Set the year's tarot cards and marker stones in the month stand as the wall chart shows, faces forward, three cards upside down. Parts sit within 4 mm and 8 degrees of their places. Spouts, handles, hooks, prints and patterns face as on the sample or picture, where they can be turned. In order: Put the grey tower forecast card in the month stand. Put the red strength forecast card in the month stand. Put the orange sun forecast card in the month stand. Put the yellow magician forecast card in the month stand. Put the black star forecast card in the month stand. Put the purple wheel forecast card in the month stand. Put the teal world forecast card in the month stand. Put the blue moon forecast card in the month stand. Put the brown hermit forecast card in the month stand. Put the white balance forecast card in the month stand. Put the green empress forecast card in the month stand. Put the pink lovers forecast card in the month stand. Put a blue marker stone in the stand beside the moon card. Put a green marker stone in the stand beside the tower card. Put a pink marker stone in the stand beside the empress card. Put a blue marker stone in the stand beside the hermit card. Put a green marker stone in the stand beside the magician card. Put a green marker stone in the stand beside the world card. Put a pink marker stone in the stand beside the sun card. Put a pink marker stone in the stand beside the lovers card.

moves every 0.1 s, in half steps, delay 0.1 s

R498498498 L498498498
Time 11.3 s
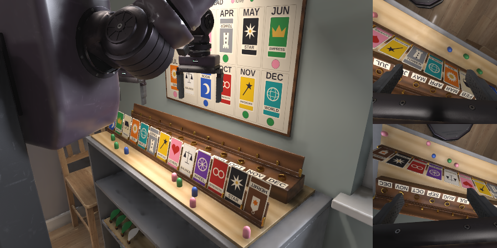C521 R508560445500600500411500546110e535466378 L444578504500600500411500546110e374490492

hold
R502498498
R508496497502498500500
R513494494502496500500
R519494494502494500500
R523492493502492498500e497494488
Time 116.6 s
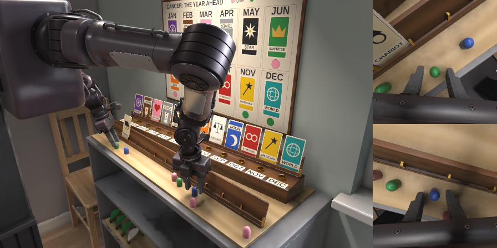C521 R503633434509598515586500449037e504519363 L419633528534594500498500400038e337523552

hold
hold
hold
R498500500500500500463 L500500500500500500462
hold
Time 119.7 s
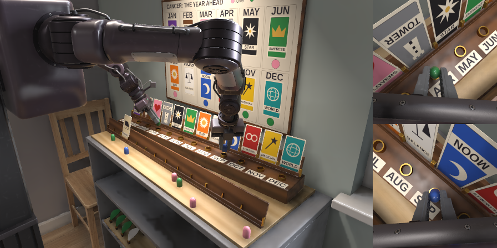C521 R533617478500592539600500499017e512517386 L465616548554584499498500400017e361520556

L496508498
hold
hold
hold
R498500500 L498502498
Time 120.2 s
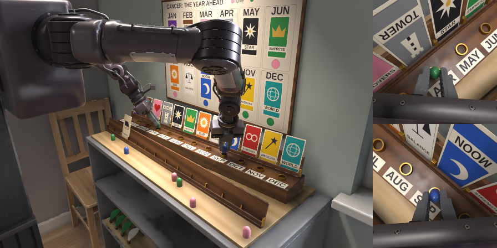C521 R533618477500592539600501499017e512517387 L465617548554584499498500400017e361521555

R496502500 L498504498
R496506500 L498506500
R498506498 L498506500
R500506496 L496506498
R499504494 L494504499
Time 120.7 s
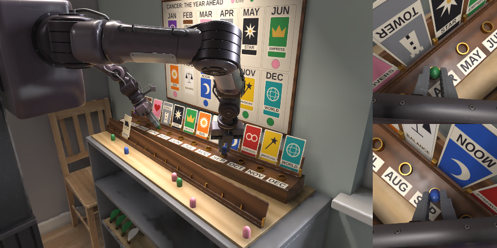C521 R532619477500592539600501499017e512518387 L465619548554584499498500400017e362522555

R497502494496500498500 L492502501500500502500
R498502496492500499500 L494502499501500508500
R498504500482500500500 L500502500500500518500
R498504502472500501500 L502504500501500528500
R498506502474500501500 L502506500501500526500
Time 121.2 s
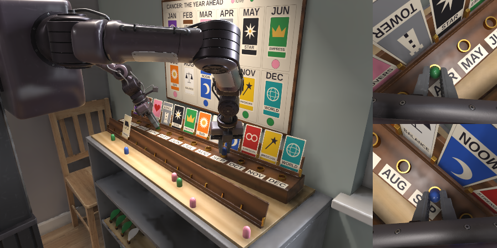C521 R532621477500595530600500499017e513517391 L464620548546589499498500400017e365521555

R498504504480500500500 L502504500500500520500
R498500502490500499500 L500502498
L500498498502500502500
hold
hold
